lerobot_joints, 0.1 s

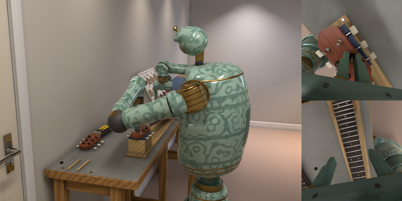R joints 112 96 -99 119 -128 118 -106, 339 -470 163, 0 0 -100, -100 1 0, 70. L joints 74 7 -70 110 133 -149 -163, 365 -15 127, 0 1 -100, 67 -75 0, 12. Torso joints 327. Base. Camera -90 1447 606, 25 -94 -22, -97 -26 1
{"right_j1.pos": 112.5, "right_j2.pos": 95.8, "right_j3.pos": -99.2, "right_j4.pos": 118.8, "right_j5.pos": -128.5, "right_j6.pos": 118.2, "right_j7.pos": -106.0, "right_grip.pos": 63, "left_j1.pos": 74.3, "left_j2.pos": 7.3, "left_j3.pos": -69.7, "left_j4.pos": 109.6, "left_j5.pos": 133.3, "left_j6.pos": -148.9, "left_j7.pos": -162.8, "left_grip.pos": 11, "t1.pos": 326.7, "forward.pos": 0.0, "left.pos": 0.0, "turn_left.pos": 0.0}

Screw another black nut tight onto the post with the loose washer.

{"right_j1.pos": 112.5, "right_j2.pos": 95.8, "right_j3.pos": -99.2, "right_j4.pos": 118.7, "right_j5.pos": -128.5, "right_j6.pos": 118.2, "right_j7.pos": -106.1, "right_grip.pos": 63, "left_j1.pos": 73.5, "left_j2.pos": 7.2, "left_j3.pos": -69.6, "left_j4.pos": 109.5, "left_j5.pos": 132.9, "left_j6.pos": -149.1, "left_j7.pos": -163.4, "left_grip.pos": 0, "t1.pos": 326.5, "forward.pos": 0.0, "left.pos": 0.0, "turn_left.pos": 0.0}
